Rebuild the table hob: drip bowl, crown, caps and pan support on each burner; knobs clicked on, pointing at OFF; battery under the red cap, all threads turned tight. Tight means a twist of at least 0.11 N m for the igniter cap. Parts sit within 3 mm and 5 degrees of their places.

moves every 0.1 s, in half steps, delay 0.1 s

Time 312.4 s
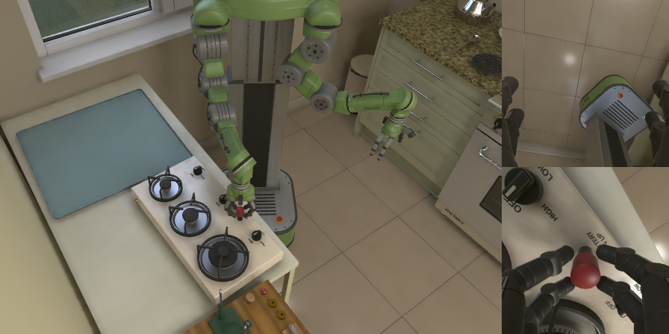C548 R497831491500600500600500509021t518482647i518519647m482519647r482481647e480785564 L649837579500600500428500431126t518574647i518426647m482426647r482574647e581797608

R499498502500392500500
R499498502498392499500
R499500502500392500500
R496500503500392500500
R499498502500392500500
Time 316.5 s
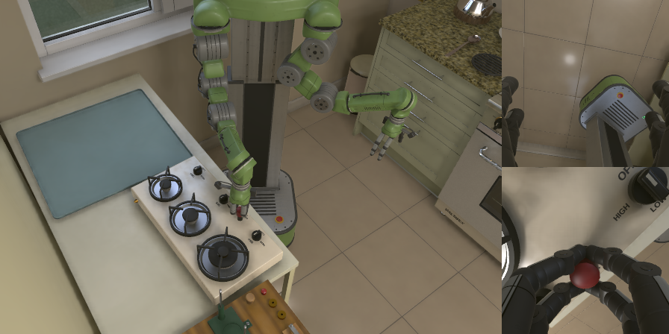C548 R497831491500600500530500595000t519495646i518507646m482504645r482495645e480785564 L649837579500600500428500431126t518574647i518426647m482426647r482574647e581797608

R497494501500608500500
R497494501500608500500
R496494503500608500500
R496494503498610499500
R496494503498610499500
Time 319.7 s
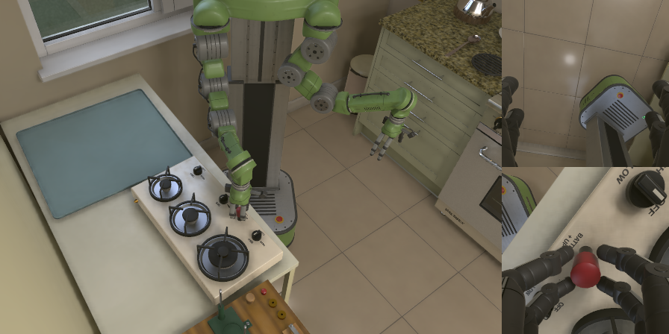C548 R497831491500600500488500401021t518482647i518519647m482519647r482481647e480791562 L649837579500600500428500431126t518574647i518426647m482426647r482574647e581798608

R497498501498392499500
R497500501500392500500
R499498502500392500500
R499498502500392500500
R498498504500390500500
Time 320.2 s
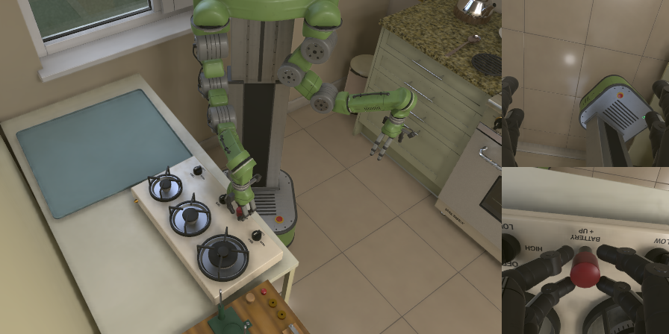C548 R497831491500600500577500436021t518482647i518519647m482519647r482481647e480788564 L649837579500600500428500431126t518574647i518426647m482426647r482574647e581798608

R496498503500392500500
R497498501500392500500e498476504 Le500502500
R499500502500392500500
R499500502500392500500
R498500504500390500500
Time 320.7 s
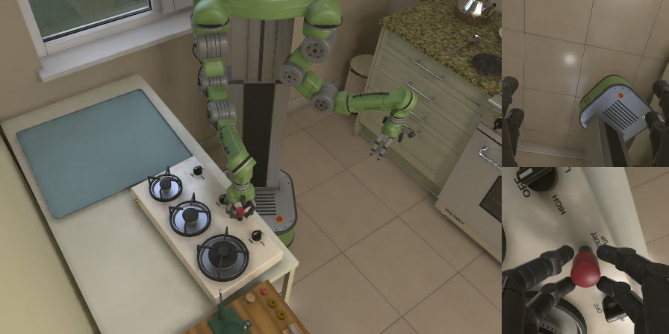C548 R497832491500600500595500530021t518482647i518519647m482519647r482481647e480782565 L649837579500600500428500431126t518574647i518426647m482426647r482574647e581798608

R497498501500390500500
R499498502500392500500
R499498502498392499500
R498498504498390499500
R496498503500392500500
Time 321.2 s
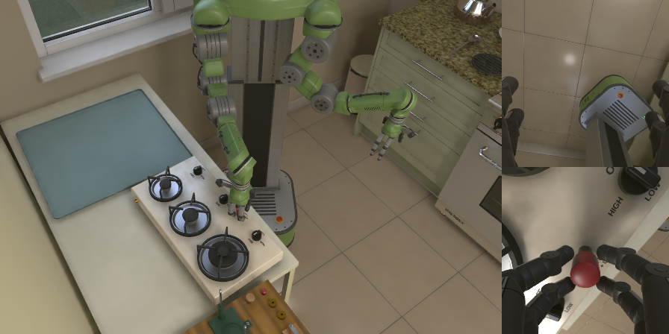C548 R497832491500600500526500597021t518482647i518519647m482519647r482481647e480778565 L649837579500600500428500431126t518574647i518426647m482426647r482574647e581798608

R497498501500392500500
R497498501500390500500
R499500502500390500500e501498498
R499498502500392500500
R499498502500390500500e501502498
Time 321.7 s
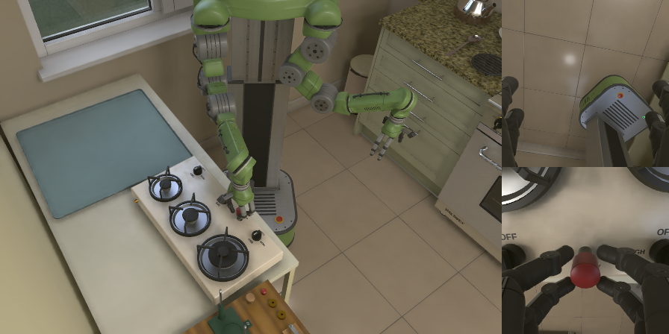C548 R497832491500600500432500574021t518482647i518519647m482519647r482481647e479775566 L649837579500600500428500431126t518574647i518426647m482426647r482574647e581798608

R499498502500390500500
R498500504500392500500e500504500 Le500498500
R497498501501400498500
R497498501501436498500
R497498501498474499500
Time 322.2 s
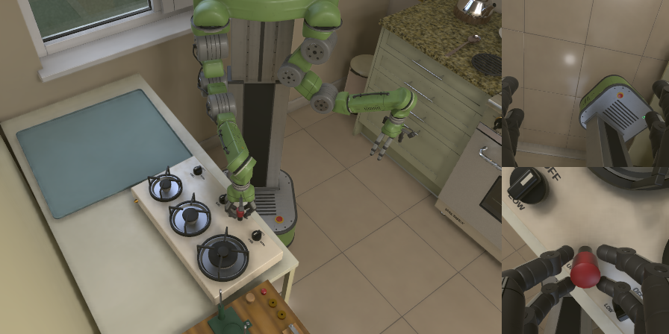C548 R497832491500600501401500489021t518482647i518519647m482519647r482481647e479775565 L649837579500600500428500431126t518574647i518426647m482426647r482574647e581798608

Re500510500 Le500498500
hold
hold
Rt500504500i500497500m500497500r500503500
R499498502t500506500i500495500m500495500r500505500
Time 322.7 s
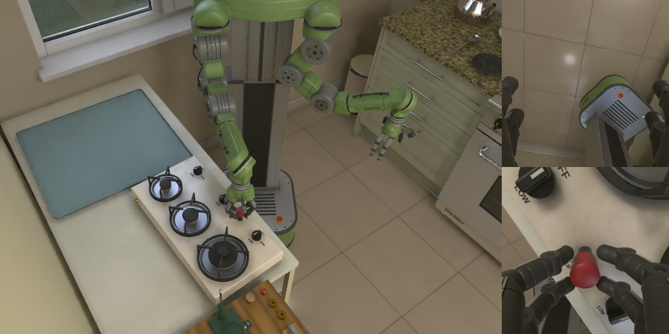C548 R497832491500600500401500483021t518482647i518519647m482519647r482481647e479775566 L649837579500600500428500431126t518574647i518426647m482426647r482574647e581798608

Rt500506500i500495500m500495500r500505500
Rt500506500i500495500m500495500r500505500
Rt500506500i500495500m500495500r500505500
Rt500506500i500495500m500495500r500505500
Rt500500499i500495500m500495500r500505500
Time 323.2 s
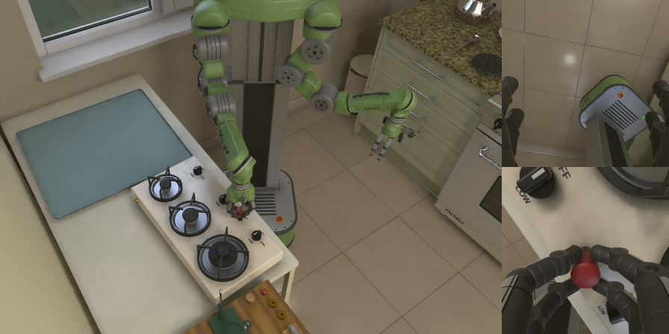C548 R497831491500600500401500484006t518490647i518512647m482512647r482488647e479775566 L649837579500600500428500431126t518574647i518426647m482426647r482574647e581798608

Rt500502499i500499500m500498500r500502500
Rt500508496i500492496m500491496r500509496
Rt500512495i500487493m500486493r500515493
R498500504500508500500t500511495i500486494m500485493r500515493
R498498504500544500500i500488495m500487494
R497496501500586500500
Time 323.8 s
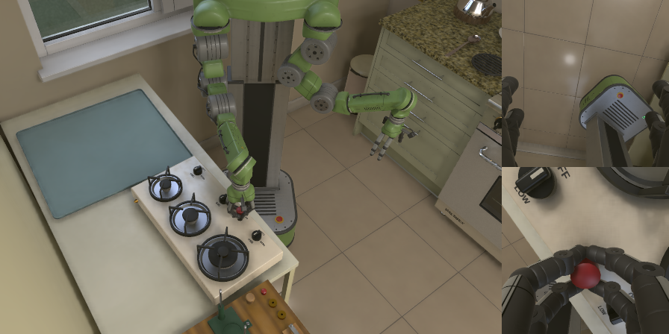C548 R497832491500600500401500486000t519495646i518508645m482508646r482493646e479775566 L649837579500600500428500431126t518574647i518426647m482426647r482574647e581798608

R497496501500606500500t499509496i500488494m500488494r500512494
R499496502500608500500t499511495i500486493m500486493r500514493
R499496502500608500500t499512494i500484492m500484492r500516491
R499496502500610500500t499512494i500483491r500517491
R496496503500610500500
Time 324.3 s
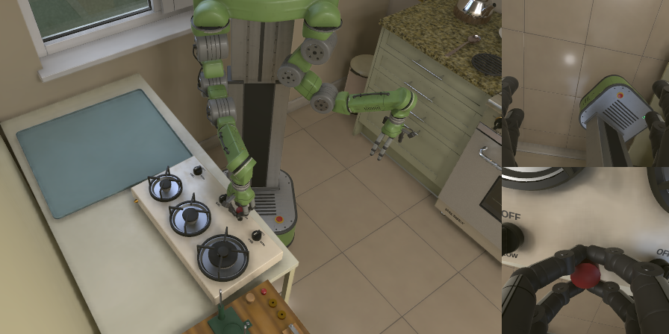C548 R497832491500600500427500568000t519495646i518508645m482507645r482493645e480780565 L649837579500600500428500431126t518574647i518426647m482426647r482574647e581798608

R496496503500608500500m500485492
R497496501500608500500
R497496501500610500500
R498496504500610500500
R498496504500608500500
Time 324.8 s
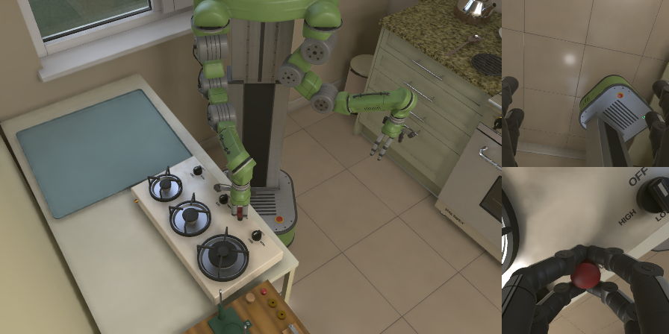C548 R497832491500600500519500598000t519496646i518507645m482505645r482495645e480786564 L649837579500600500428500431126t518574647i518426647m482426647r482574647e581798608

R497494501500608500500
R496494503500610500500e500506496
R498494504500610500500
R498494504500610500500
R498494504498608499500
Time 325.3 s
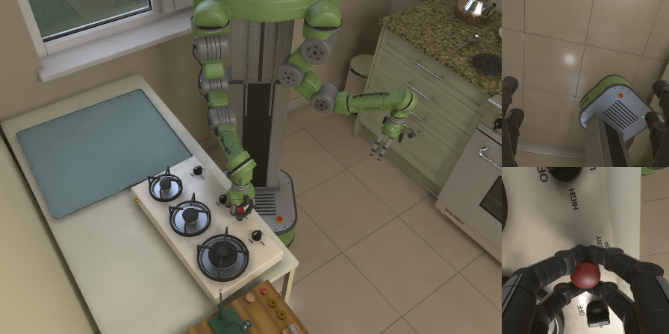C548 R497832491500600500593500537000t519496646i518507645m482505645r482495645e480790563 L649837579500600500428500431126t518574647i518426647m482426647r482574647e581798608

R498494504498608499500e499506497
R498494504500608500500
R498494504500608500500e500498496
R499494502500610500500
R499494502500610500500e499494497 Le500502500
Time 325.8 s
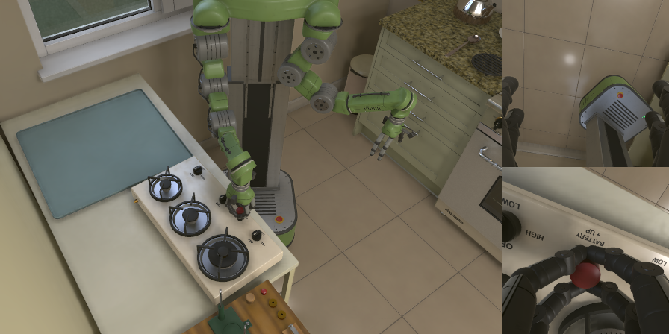C548 R497832491500600500581500442000t519496646i518508645m482505645r482495645e480792563 L649837579500600500428500431126t518574647i518426647m482426647r482574647e581798608

R498494504498610499500
R498494504498610499500
R499494502500610500500
R499492502500602500500
R499492502500564500500
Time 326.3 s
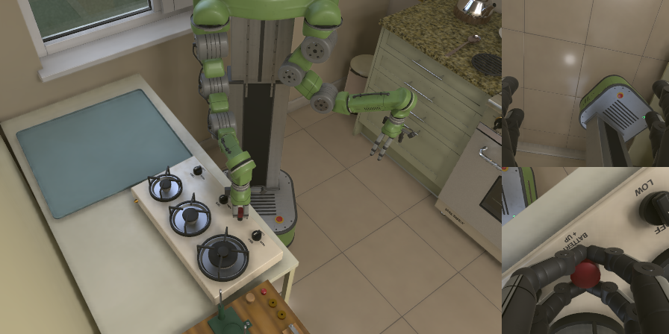C548 R497832491500600500494500400000t519496646i518507645m482505645r482495645e480794562 L649837579500600500428500431126t518574647i518426647m482426647r482574647e581798608

R499492502500524500500
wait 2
Rt499510495i500485493m500488494r500512494
Rt499500498i500495497m500498498r500502498
Rt499490500i500507500m500509501r500491501
Rt499487501i500511501m500513502r500487502
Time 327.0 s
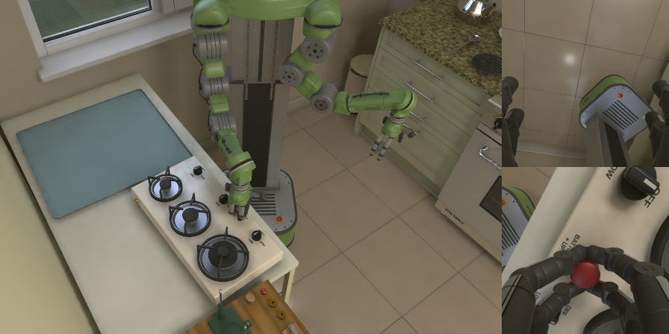C548 R497832491500600500466500406000t519494645i518508645m482506645r482493645e480796561 L649837579500600500428500431126t518574647i518426647m482426647r482574647e581798608

Rt499487502i500512502m500513502r500487502
Rt499491501i500508501m500509501r500489501
Rt500498500i500502500m500503500r500496500
Rr500501500
R497502501i500499500m500499500
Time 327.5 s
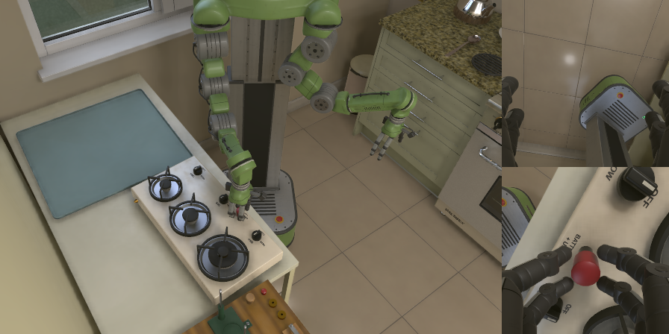C548 R497831491500600500466500406023t518480647i518519646m482519646r482479647e480795561 L649837579500600500428500431126t518574647i518426647m482426647r482574647e581798608

R496504503t500501500
R498504504500476500500
R498502504500434500500
R498498504500404500500
R499498502498394499500
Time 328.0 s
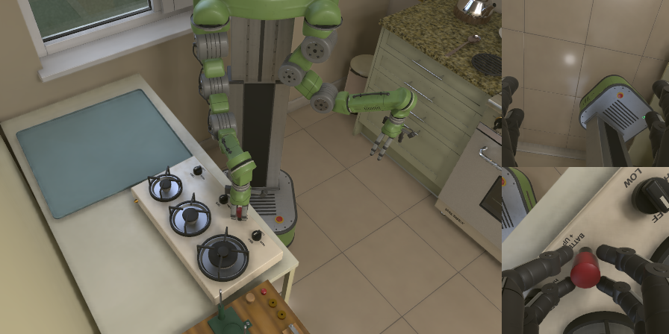C548 R497832491500600501497501400021t518481646i518519646m482519647r482482647e480795561 L649837579500600500428500431126t518574647i518426647m482426647r482574647e581798608

R497498501498392499500
R497500501500392500500
R497498501500392500500
R498498504500392500500
R498498504500392500500
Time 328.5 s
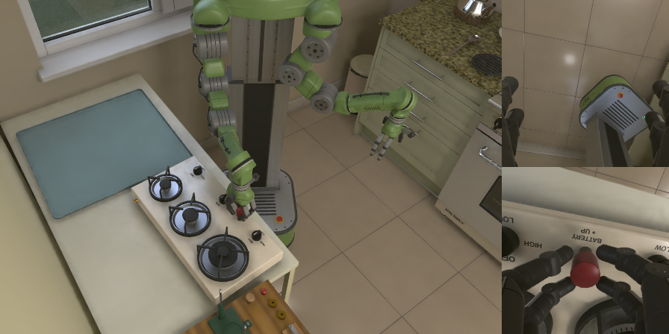C548 R497832491500600500582500443021t518481646i518519646m482519647r482482647e480791563 L649837579500600500428500431126t518574647i518426647m482426647r482574647e581798608

R499498502500392500500
R499500502500392500500
R499498502500392500500
R499498502500392500500
R497498501500392500500
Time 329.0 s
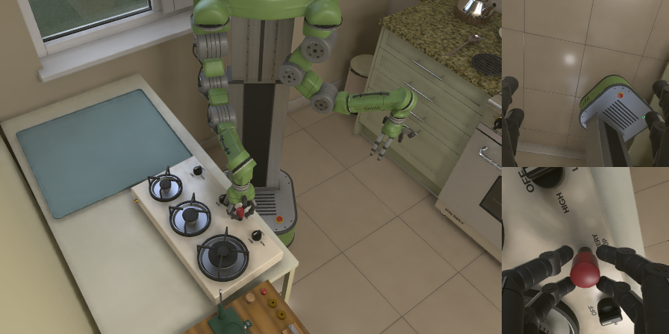C548 R497832491500600500592500538021t518481646i518519646m482519647r482482647e480787564 L649837579500600500428500431126t518574647i518426647m482426647r482574647e581798608

R496500503500392500500
R498498504498392499500
R499498502498392499500
R499498502500392500500
R497498501500392500500
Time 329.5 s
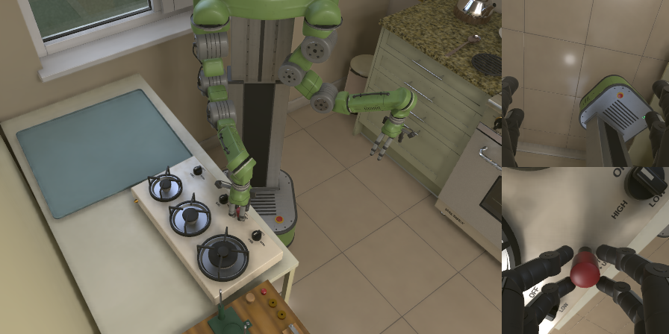C548 R497832491500600500518500598021t518481646i518519646m482519647r482482647e480783565 L649837579500600500428500431126t518574647i518426647m482426647r482574647e581798608

R497498501500392500500
R497500501500392500500
R498500504500392500500
R498498504500416500500
R499498502498458499500
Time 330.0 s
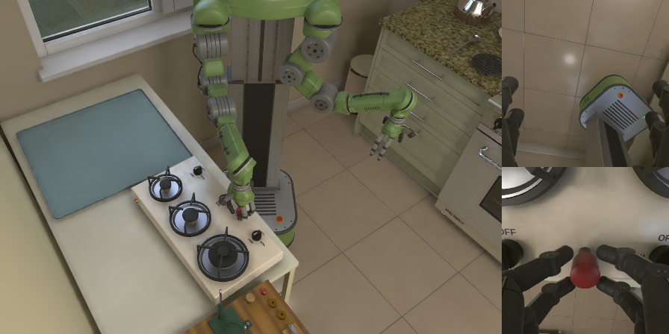C548 R497832491500600500429500570021t518481646i518519646m482519647r482482647e480778565 L649837579500600500428500431126t518574647i518426647m482426647r482574647e581798608

R499498502
hold
hold
Rt500505500i500495500m500495500r500506500
hold
Rt500505500i500495500m500495500r500506500
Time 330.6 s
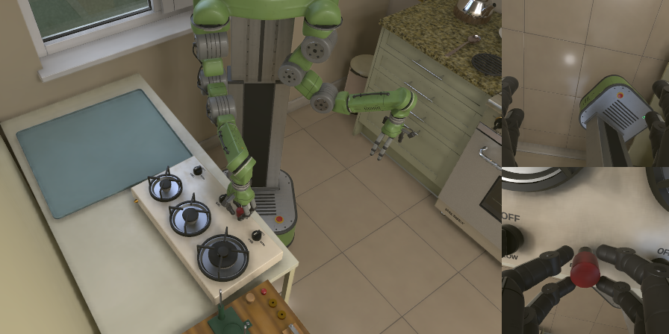C548 R497832491500600500422500562019t518482647i518518647m482518647r482483647e479778566 L649837579500600500428500431126t518574647i518426647m482426647r482574647e581798608

Rt500505500i500495500m500495500r500506500
Rt500505500i500495500m500495500r500506500
Rt500505500i500495500m500495500r500506500
Rt500499500i500495500m500495500r500506499
Rt500499500i500494500m500499500
